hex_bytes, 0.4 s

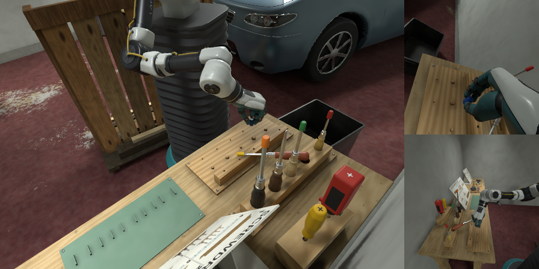R 116 502 594, 6 100 1, 97 -6 23, 5, tips 15 37 124, 24 58 125, 6 57 125, -10 40 61, -21 39 55. Base. Camera 598, -6 68 73, 100 9 0

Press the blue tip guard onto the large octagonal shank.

4F67EF4E87FE7F4921FFF8018108028008008008008008008018057EB7F780E7E2800800800
